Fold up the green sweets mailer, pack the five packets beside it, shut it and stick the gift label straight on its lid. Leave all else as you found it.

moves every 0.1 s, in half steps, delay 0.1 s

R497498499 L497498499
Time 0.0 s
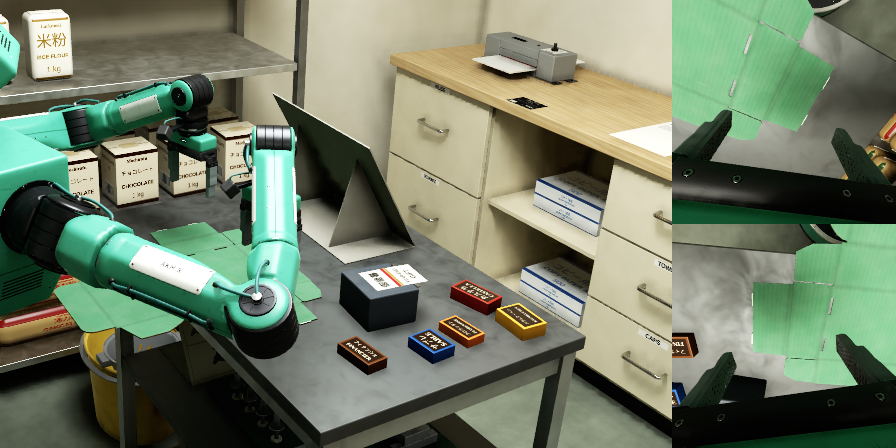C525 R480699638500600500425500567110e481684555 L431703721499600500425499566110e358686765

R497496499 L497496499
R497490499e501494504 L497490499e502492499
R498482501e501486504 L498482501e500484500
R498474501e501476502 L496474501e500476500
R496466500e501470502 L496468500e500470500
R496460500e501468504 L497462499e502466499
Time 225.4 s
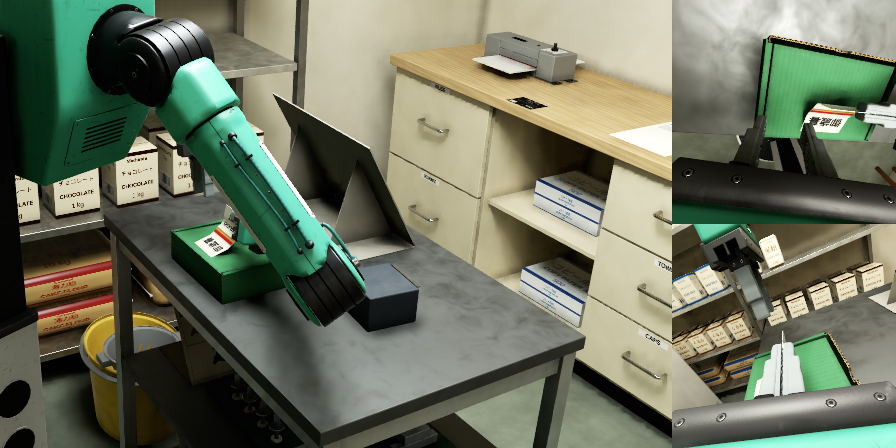C525 R460700681443511581582516555000e504665549 L440697697509599487556484419038e368588744

R503516501515500477500 L487528445523500515500
R500504500506500489500 L509520441512500508500
L524520435
R496498500 L538518432
L537526441
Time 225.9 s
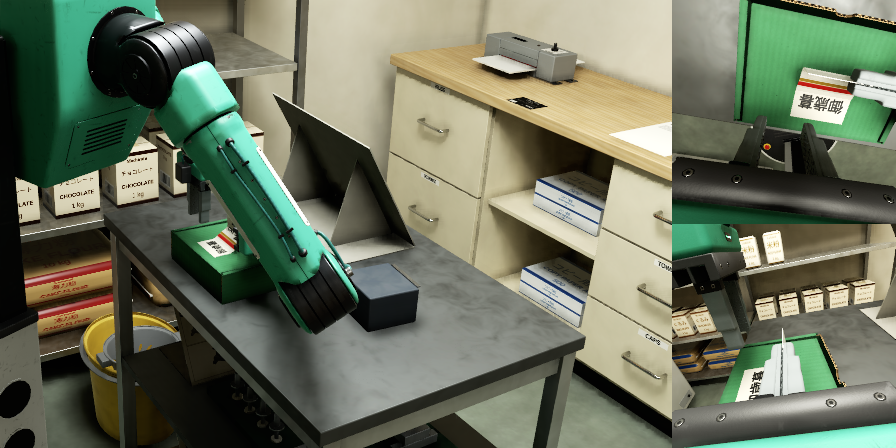C525 R461703681444511582583500556000e502668549 L441704682499600500557500418038e386594737

L528540455
L514548475
L505544490e516534485
L497536499e509524490
L498528501
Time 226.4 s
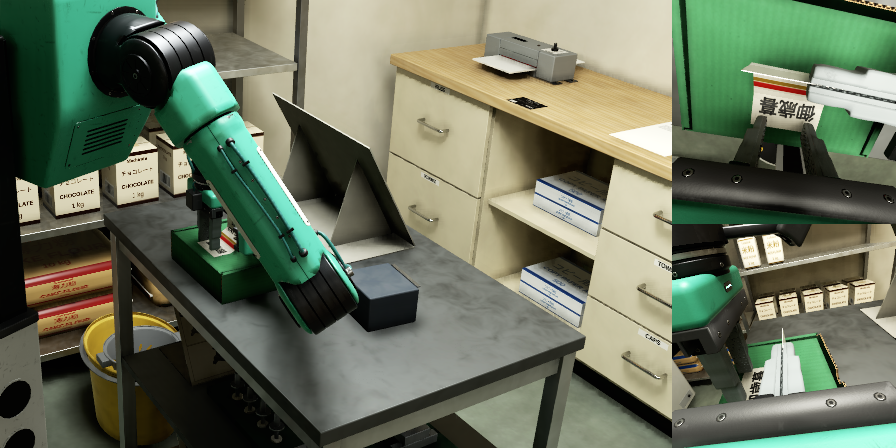C525 R461703681444511582583500556000e502668549 L446714674499600500557501418038e396604730

L497518499
hold
hold
R498500501500500500524
hold
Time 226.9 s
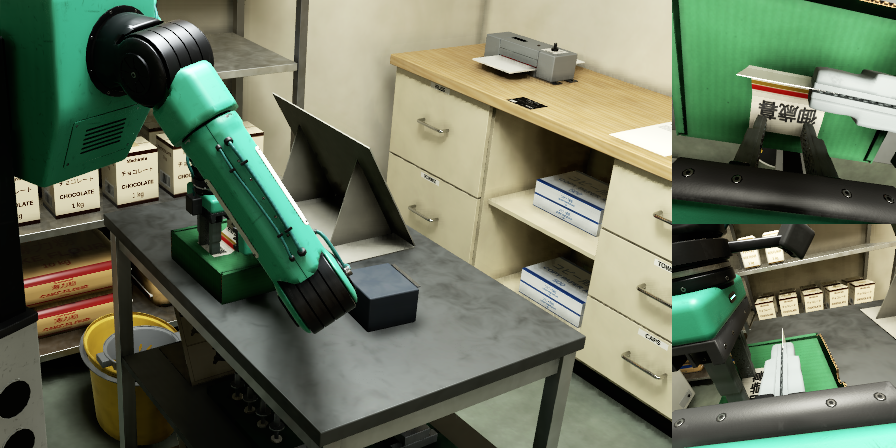C525 R460703681444511582583500556000e502668549 L446716674500600500556500417038e396605729

hold
L496512500
hold
hold
R500496500
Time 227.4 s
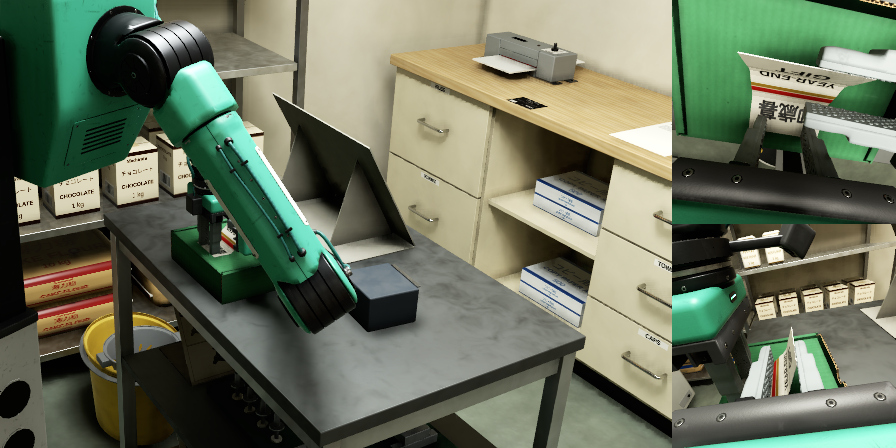C525 R460703681444511582583500556024e501668549 L446716674499600500556500417038e396605729

R510488503
R520482503
R532474500
R542470497
R550464489
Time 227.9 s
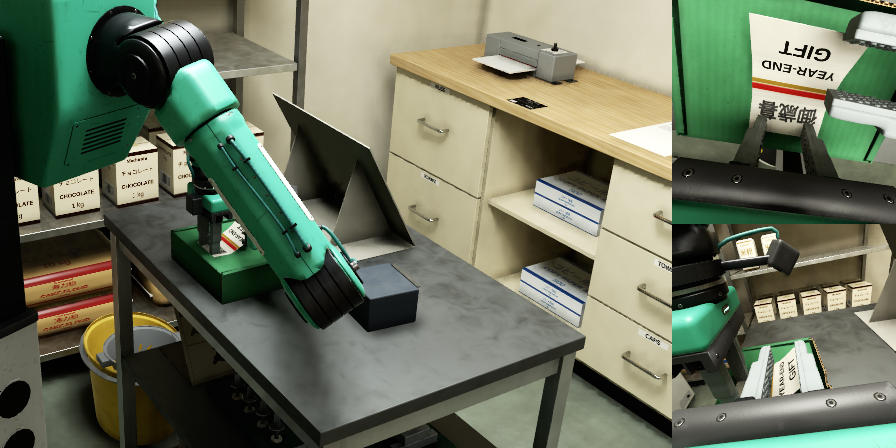C525 R466699681444511582583500556024e504666549 L446716674499600500556500417038e396605729

R552462480
R555464464
R548470453
R528482468
R508492488
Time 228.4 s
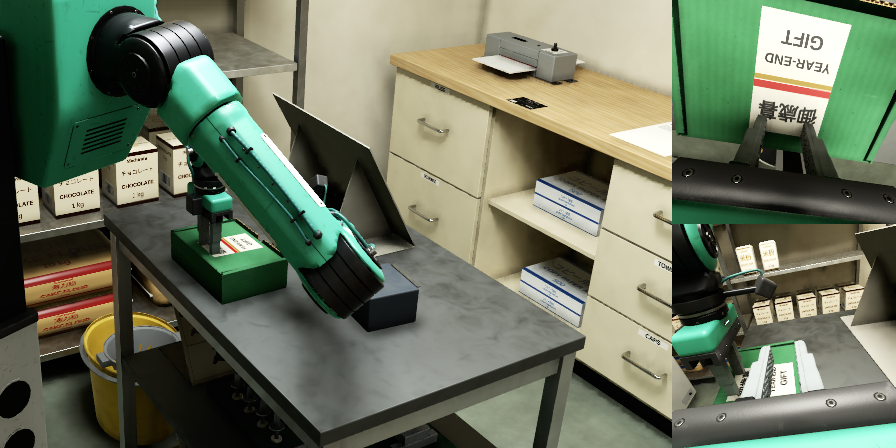C525 R479691673444511582583500556024e510656541 L446716674499600500556500417038e396605729

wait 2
R498498501
hold
R500500500
R502500499
hold
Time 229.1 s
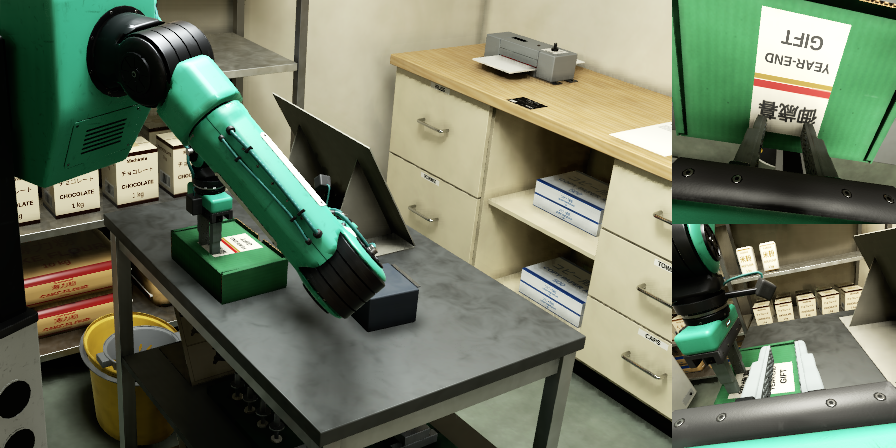C525 R480690673444511582583500556024e510655540 L446716674500600500556500417038e396605729

hold
R500498494 L497508499
R514494458 L501494502
R529490420 L504480505
R538486398 L515480511
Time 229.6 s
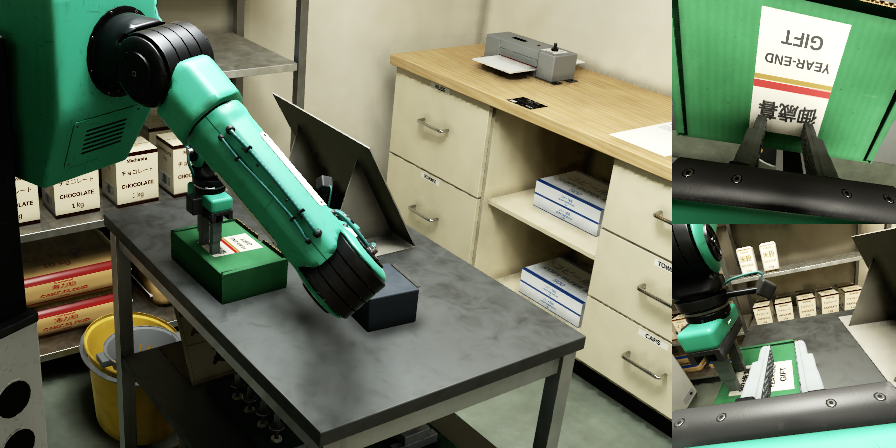C525 R481690670444511582583500556024e510654537 L447716674499600500556500417038e396605729

R535486401 L523494515
R520492436e501458459 L518512514
L507524508
L500518504
L499504503
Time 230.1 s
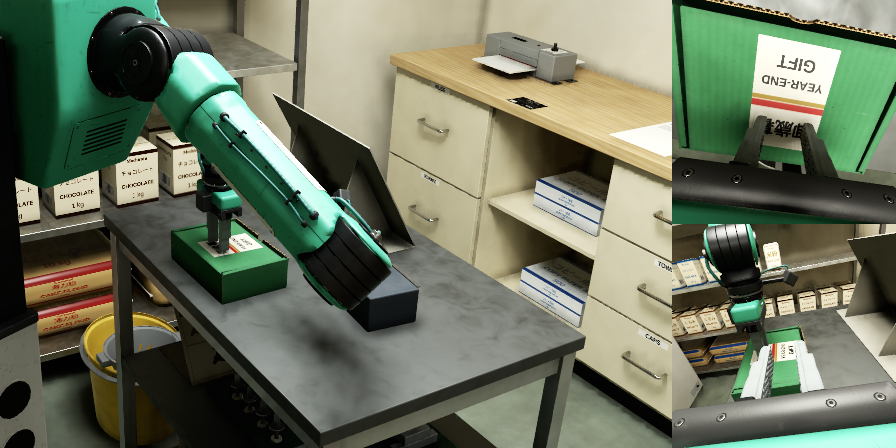C525 R489688651444511582583500556024e510642523 L451716676499600500556500417038e396606729

R497498499 L501492504
L507480508
L516482513
L520496518e509496495
L516514513
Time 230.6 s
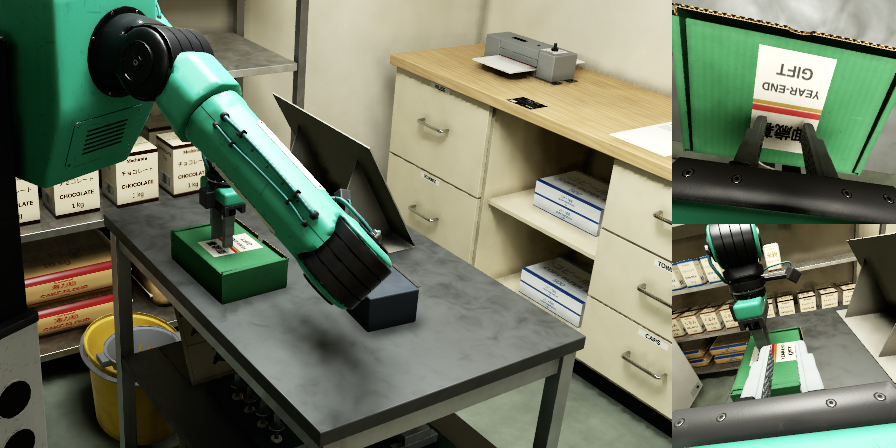C525 R489688652444511582583500556024e510642523 L453714678500600500556500417038e396604729

L507522506
L500518500
L498504501
L501492502
L507480506
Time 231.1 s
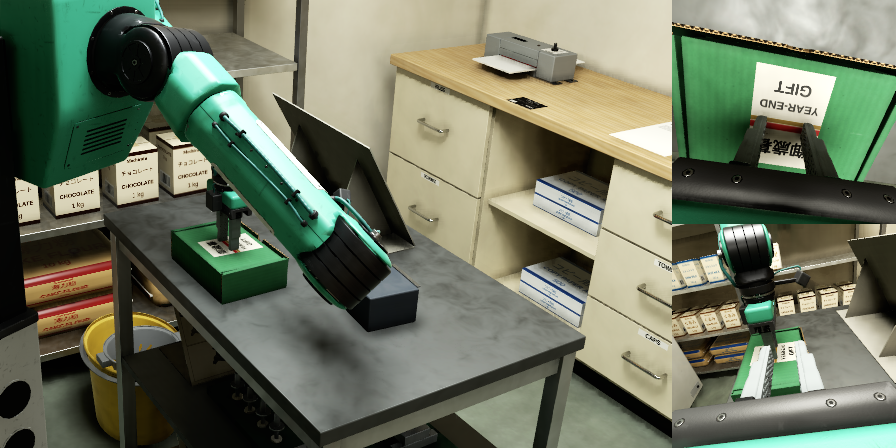C525 R488688652444511582583500556024e510642523 L455716680499600500557500417038e397606728

L518482512
L522496517
L516512513
L508522505
L501516502
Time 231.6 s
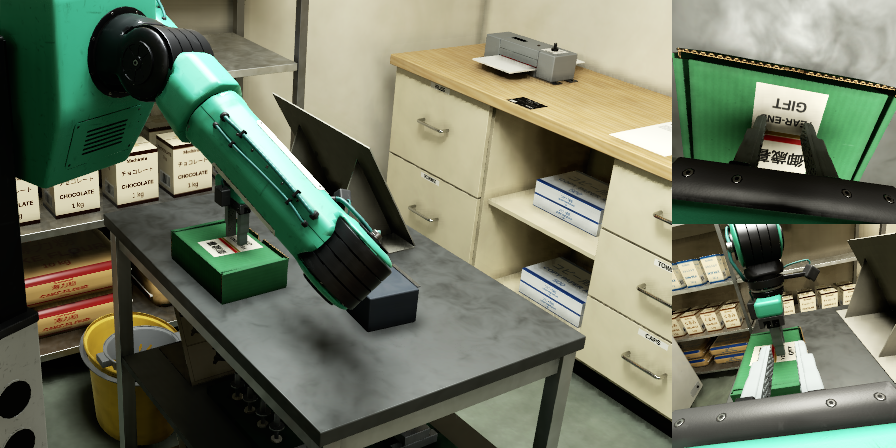C525 R489688652444511582583500556024e510642523 L460715683499600500557500418038e398606728

L498504501
L501492502
L506480504
L516482513
L522494517
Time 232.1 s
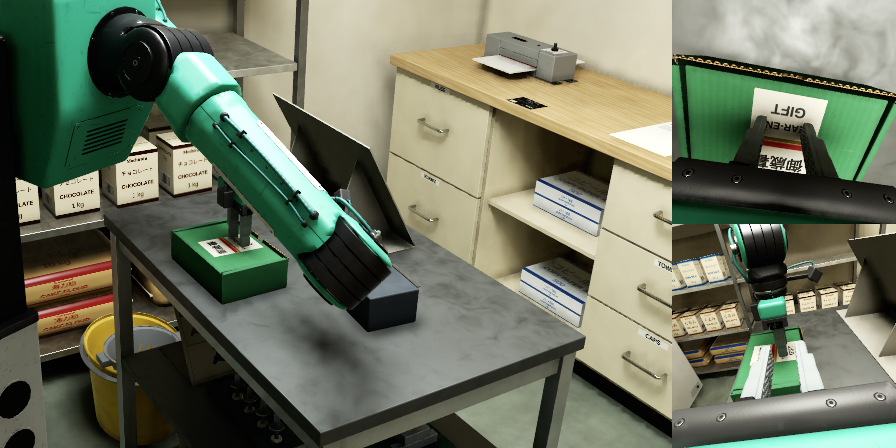C525 R489688652444511582583500556024e510642523 L461715684500600500556500417038e398606728

L516514513
L509522507
L501518502
hold
hold
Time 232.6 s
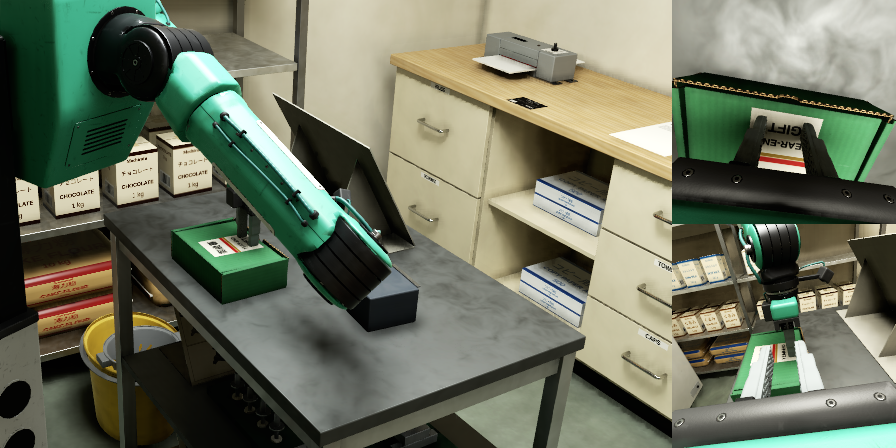C525 R488688652444511582583500556024e510642523 L465717686500600500556500417038e399608727

hold
R497498499500500500536 L493470503e495474508
R497498499 L485438506499500498500e484454519
L469424519493498492500e453448540
L446438527485500489500
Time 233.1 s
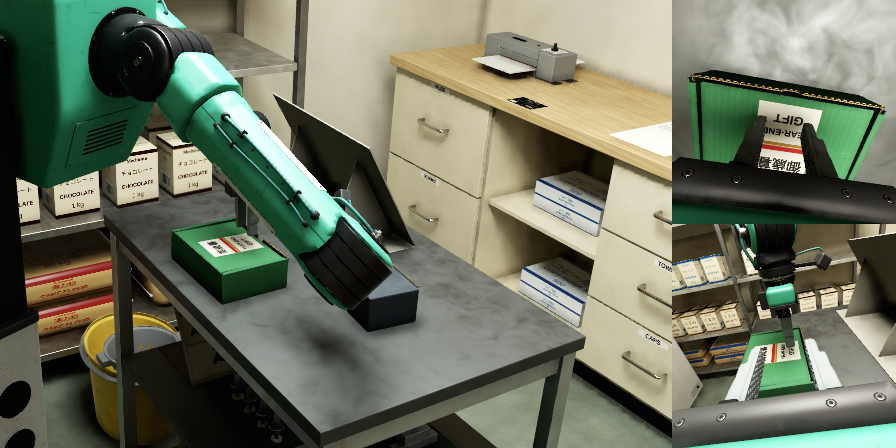C525 R489688652444511582583500556056e510642523 L464709687500600499556499417038e398603728

L430448540480500486500
L427454543480500486500
L427454543480500486500
L432456539480500486500
L454472524
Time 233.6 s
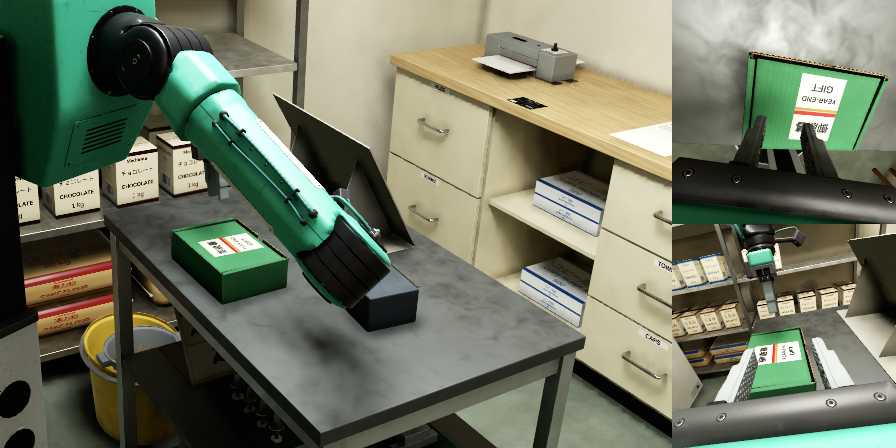C525 R488688652444511582583500556060e510642523 L447696698512598482555478420038e370596743

L481490507
hold
L501500497500500500500
hold
hold
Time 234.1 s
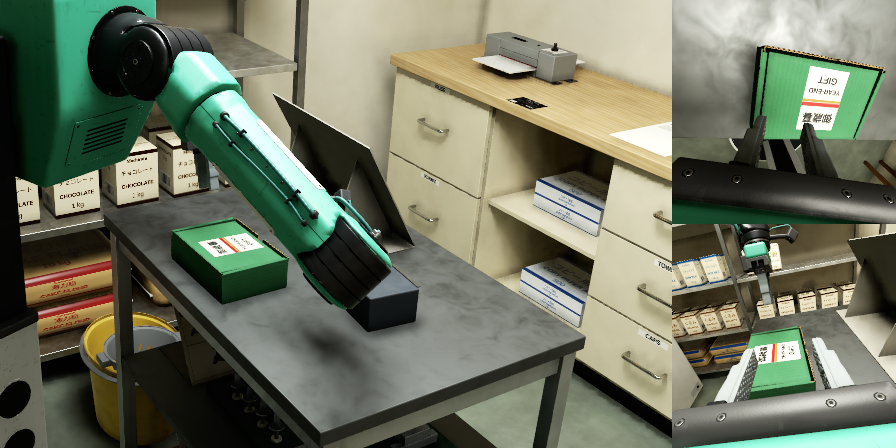C525 R489688652444511582583500556060e510642523 L443694700515597479555474420038e360595746

hold
R496498500 L494498502
R495498498 L494500502
L494500502
hold
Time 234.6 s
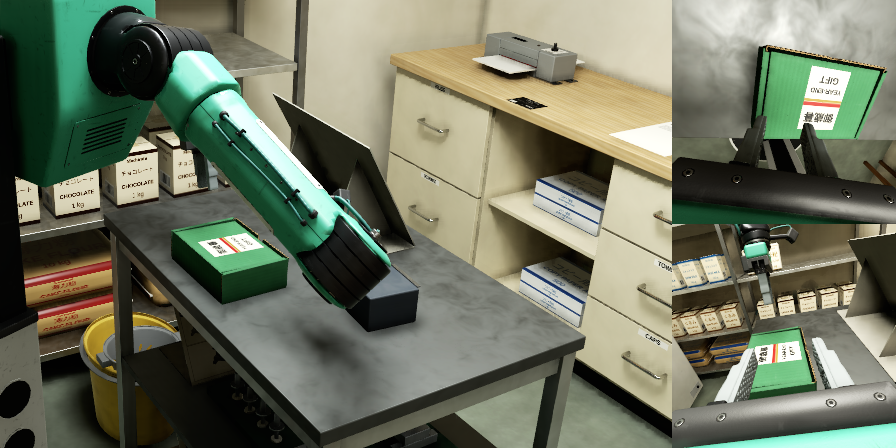C525 R488688652444511582583500556060e510642523 L443694700515597479555474421038e360595746

L496498500
hold
hold
hold
hold
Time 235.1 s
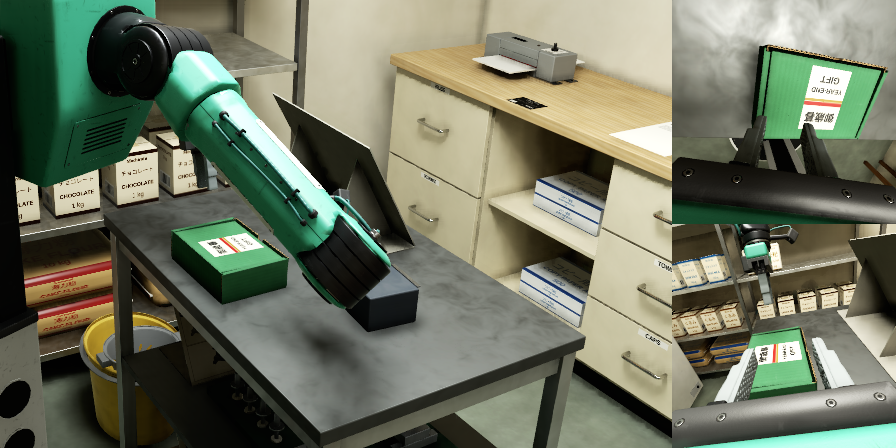C525 R488688652444511582583500556060e510642523 L442694701515597479555474421038e359595746

hold
hold
hold
hold
hold
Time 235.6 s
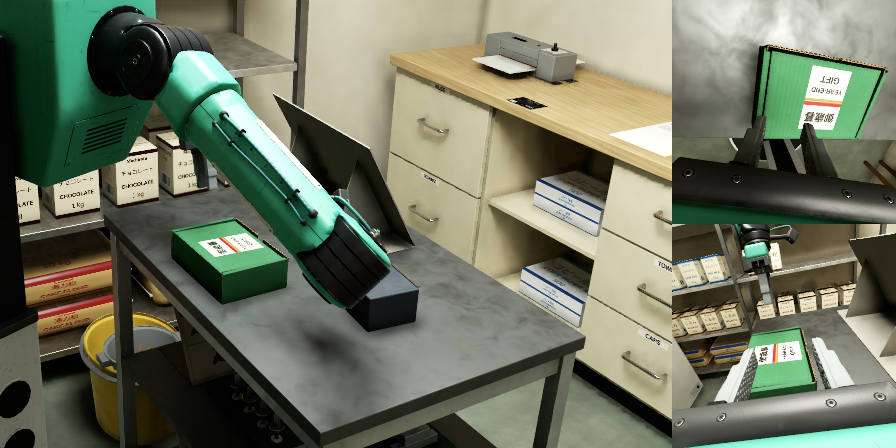C525 R488688652444511582583500556060e510642523 L442694701515597479555474421038e359595746

done
